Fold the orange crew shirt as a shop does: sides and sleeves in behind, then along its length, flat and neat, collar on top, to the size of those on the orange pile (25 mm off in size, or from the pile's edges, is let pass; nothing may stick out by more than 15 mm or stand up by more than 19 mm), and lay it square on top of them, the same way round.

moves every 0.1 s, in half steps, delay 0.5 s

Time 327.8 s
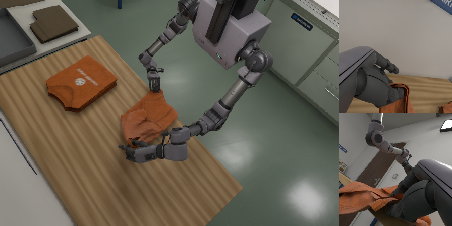C557 R532840507517550415510413451000t515536626i521550625m505552627r489549622l472548609e553771586 L498768378443550565575500566013t517456623i525406628m505449628r487431622l463410609e596772420

hold
L502500500
R502500500 L504500500 B501500499
R506500502 L508500500 B502500498
R506500502500498500500 L512500500500498500500 B504500497
R508502502 L516500500 B506500496
R510502502500498500500 L520500500500498500500 B507500494
R512500504500496500500 L524498500500498500500 B508500493
R514500504 L530500502500496500500 B509499492
R514502504500496500500 L532500500500496500500 B510499491
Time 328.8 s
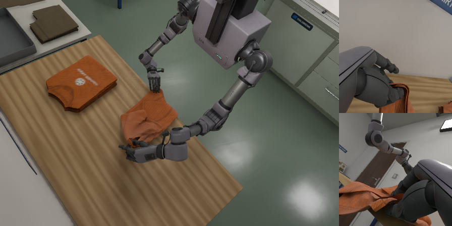C557 R532840507517550415510413451000t515536626i521550625m505552627r489549622l472548609e554771586 L498768378443550565575500566013t517456623i525406628m505449628r487431622l463410609e596773420

R516502506500496500500 L534500502500496500500 B511499490
R518500506500496500500 L538498502500496500500 B512500490
R520500508500496500500 L542500501500496500500 B514500489
R520500508500496500500 L542500499500496500500 B514500488
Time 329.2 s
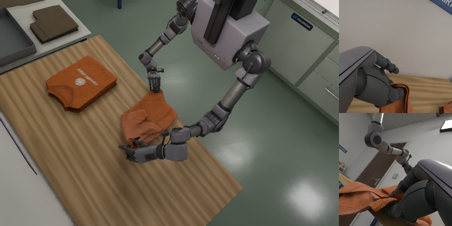C557 R532840507517550415510413451000t515536626i521550625m505552627r489549622l472548609e554771585 L498768378443550565575500566013t517456623i525406628m505449628r487431622l463410609e597774418

R520500508500494500500 L544500501502496500500 B515499487
R524502508502494498500 L548500503502496500500 B516499487
R522500506502494498500 L548500501500494502500 B516499487
R524500508500494500500 L550500501500494500500 B516499486
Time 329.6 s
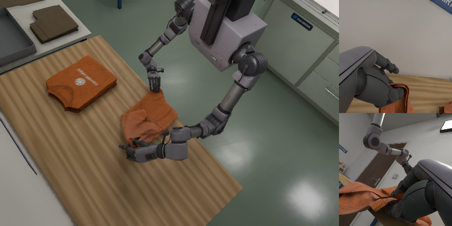C557 R532840507517549415510413452000t515536626i521550625m505552627r489549622l472548609e554771584 L499768378443551564575500567013t517456623i525406628m505449628r487431622l463410609e599777416

R526502510500494500500 L552500503500496500500 B517499486
R522502508500494500500m500487494 L548498501500496500500 B517500486
R522500508500494500500 L550500499500494500500 B517500486
R524500508500496500500 L550500501500494500500 B516499486
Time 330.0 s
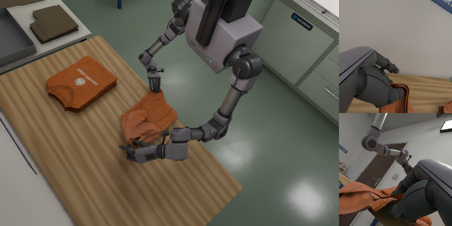C557 R532840507517550415510413451000t515536626i521550625m505552627r489549622l472548609e554770582 L498768378442550565575500567013t517456623i525406628m505449628r487431622l463410609e603779410

R524500508500496500500 L548500503502496500500 B516499486
R524500508500494500500 L548500503502496500500 B516499486
R522502506500494500500 L548500499500496500500 B515500487
R522502508500494500500 L546500501500496500500 B515500488
